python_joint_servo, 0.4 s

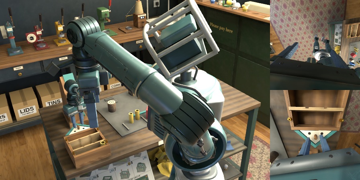R joints 74 61 -81 91 -97 85 -98, 483 -358 102, 0 1 -100, 79 61 1, 32. L joints 163 41 -119 91 -38 112 -133, 328 228 535, 0 0 -100, 0 -100 0, 110. Torso joints 487. Base. Camera 257 877 935, -5 -88 -48, -100 9 -5
right.servo_j([1.292, 1.064, -1.416, 1.586, -1.701, 1.475, -1.706])
right.gripper.move(0.032)
left.servo_j([2.838, 0.710, -2.081, 1.591, -0.657, 1.963, -2.323])
left.gripper.move(0.110)
torso.move(0.487)
base.move(0.000, 0.000, 0.000)

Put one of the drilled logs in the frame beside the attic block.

right.servo_j([1.275, 1.289, -1.385, 1.796, -1.666, 1.486, -1.559])
right.gripper.move(0.059)
